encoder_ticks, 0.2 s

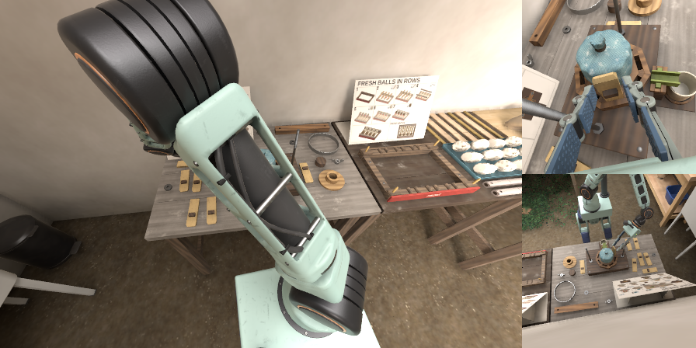R joints -53 31 -17 109 -40 63 134, 461 107 168, 25 -67 -70, -94 -33 -2, 41. Torso joints 338. Base. Camera -5 121 669, 62 -12 -78, -19 -98 0
1443,2406,1853,3287,1596,2763,3573,41,338,0,0,2048

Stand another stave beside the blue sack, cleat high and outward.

1430,2381,1864,3286,1603,2798,3544,46,338,0,0,2048
